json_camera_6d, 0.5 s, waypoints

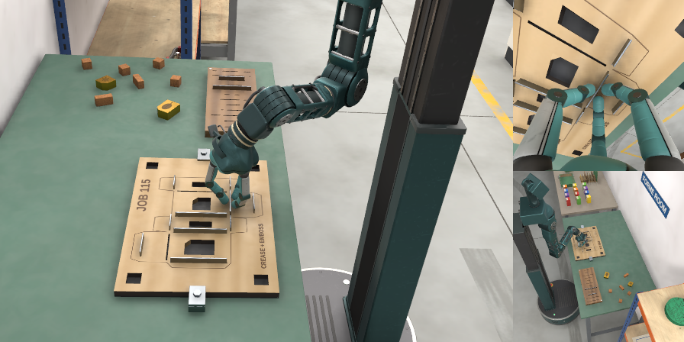R -52 58 1307, -6 80 60, 100 3 6, 12, tips 0 -15 152, 13 7 152, -12 7 152. Base. Camera 853, 6 -81 -59
{"arm": {"position": [-0.052, 0.058, 1.307], "rotation": [-0.031, -0.602, 0.798, 0.997, 0.032, 0.063], "gripper": 0.012, "thumb": [0.000, -0.015, 0.152], "index": [0.013, 0.007, 0.152], "middle": [-0.012, 0.007, 0.152]}, "base": [0.000, 0.000, 0.000]}

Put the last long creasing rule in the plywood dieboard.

{"arm": {"position": [-0.050, 0.027, 1.288], "rotation": [-0.023, -0.589, 0.808, 0.998, 0.035, 0.054], "gripper": 0.017, "thumb": [0.000, -0.017, 0.153], "index": [0.015, 0.008, 0.153], "middle": [-0.015, 0.008, 0.153]}, "base": [0.000, 0.000, 0.000]}
